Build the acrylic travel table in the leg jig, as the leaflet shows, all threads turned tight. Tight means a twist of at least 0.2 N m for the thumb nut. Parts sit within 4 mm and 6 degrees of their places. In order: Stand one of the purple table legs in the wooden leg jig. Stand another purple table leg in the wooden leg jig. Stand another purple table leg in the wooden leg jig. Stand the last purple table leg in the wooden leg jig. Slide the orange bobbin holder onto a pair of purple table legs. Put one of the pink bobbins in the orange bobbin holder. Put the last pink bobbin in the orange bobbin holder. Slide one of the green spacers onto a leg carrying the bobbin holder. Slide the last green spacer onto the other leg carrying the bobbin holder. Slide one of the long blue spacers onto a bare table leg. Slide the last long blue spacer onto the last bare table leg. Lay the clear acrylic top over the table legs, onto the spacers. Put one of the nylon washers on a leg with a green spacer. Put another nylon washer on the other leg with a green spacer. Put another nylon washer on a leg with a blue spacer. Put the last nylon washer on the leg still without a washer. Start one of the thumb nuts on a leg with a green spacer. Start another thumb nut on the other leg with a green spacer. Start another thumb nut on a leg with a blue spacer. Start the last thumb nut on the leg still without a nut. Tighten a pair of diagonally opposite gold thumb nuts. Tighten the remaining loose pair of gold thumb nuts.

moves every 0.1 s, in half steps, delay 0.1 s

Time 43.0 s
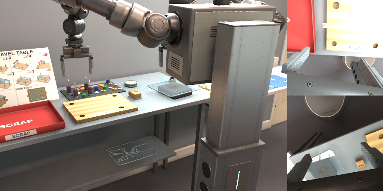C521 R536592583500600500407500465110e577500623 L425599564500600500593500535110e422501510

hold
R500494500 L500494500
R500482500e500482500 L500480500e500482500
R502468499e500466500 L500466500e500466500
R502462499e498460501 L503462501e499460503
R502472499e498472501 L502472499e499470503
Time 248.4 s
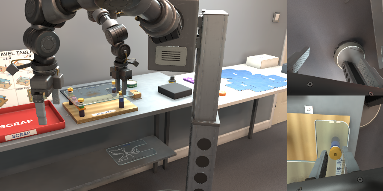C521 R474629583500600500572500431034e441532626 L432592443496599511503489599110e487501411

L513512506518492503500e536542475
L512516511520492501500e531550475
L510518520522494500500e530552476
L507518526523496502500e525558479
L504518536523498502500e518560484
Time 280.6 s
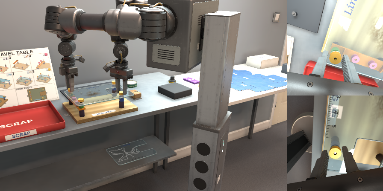C521 R474629583501600500410500543031e477526634 L408629592500600500576500435032e417536536

R500500500500400500500e500508507 L500502500500400500500
R500500500500424500500 L500498500500424500500e499494503
R499500503500456500500 L502500499500454500500
R500500500500482500500
hold
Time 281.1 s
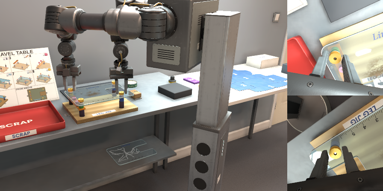C521 R474629583500600500402500478031e477527634 L408629592500600500600500496032e417536537

hold
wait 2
L501500502500500500487
hold
hold
L500500500
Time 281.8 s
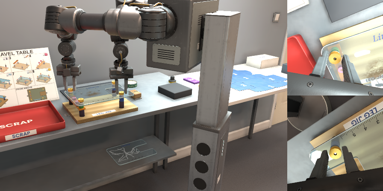C521 R474629583500600500402500478031e477527634 L408629592500600500600500496026e417536537

L500500500500508500500
L500504500500544500500
L500508500500584500492
L500508500500608500500e502476511
L500508500500612500500e506472513
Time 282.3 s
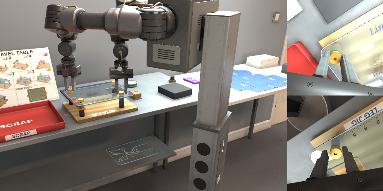C521 R474629583500600500402500478031e477527634 L408629592500600500592500460025e418533538

L500508500500614500500
L500508500498614501500
L500508500500616500500
L498508501500614500500
L498508501500614500500e503488505
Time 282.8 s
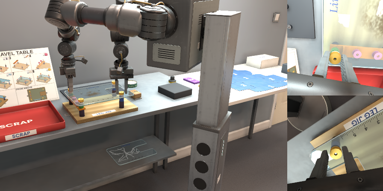C521 R474629583500600500402500478031e477527634 L409629592500600500528500404025e419528540

L498508501500614500500e500500500
L498508501500616500500e499502498
L498508501500614500500e499502498
L499508503500612500500e498506497
L499508503500614500500e499506498
